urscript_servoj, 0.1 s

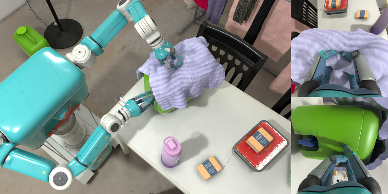R joints 87 4 -57 82 43 -26 71, 453 303 916, 23 96 -14, 71 -7 70, 0, tips 0 15 112, 18 0 131, 0 18 129, -18 0 131. L joints 97 104 -50 110 -87 85 -23, 489 439 1038, 65 6 -76, 43 -85 30, 15, tips 0 10 122, 10 0 121, 0 -19 124, -12 0 121. Torso joints 224. Camera 759 -72 1923, -29 33 -90, 79 61 -3
servoj([1.5254, 0.0641, -0.9875, 1.4233, 0.7541, -0.4612, 1.2476]) # right
rq_move(255) # right
set_thumb([0.000, 0.015, 0.112]) # right
set_index([0.018, 0.000, 0.131]) # right
set_middle([0.000, 0.018, 0.129]) # right
set_ring([-0.018, 0.000, 0.131]) # right
servoj([1.6960, 1.8096, -0.8661, 1.9207, -1.5116, 1.4807, -0.4077]) # left
rq_move(224) # left
set_thumb([0.000, 0.010, 0.122]) # left
set_index([0.010, 0.000, 0.121]) # left
set_middle([0.000, -0.019, 0.124]) # left
set_ring([-0.012, 0.000, 0.121]) # left
set_torso([0.224])

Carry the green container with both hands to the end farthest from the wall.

servoj([1.5237, 0.0626, -0.9887, 1.4278, 0.7532, -0.4638, 1.2489]) # right
set_thumb([0.000, 0.019, 0.109]) # right
set_middle([0.000, 0.006, 0.125]) # right
servoj([1.7236, 1.7942, -0.8456, 1.9095, -1.5163, 1.5193, -0.4076]) # left
rq_move(255) # left
set_thumb([0.000, -0.012, 0.107]) # left
set_index([-0.018, 0.000, 0.099]) # left
set_middle([0.000, 0.015, 0.100]) # left
set_ring([0.018, 0.000, 0.098]) # left
set_torso([0.225])
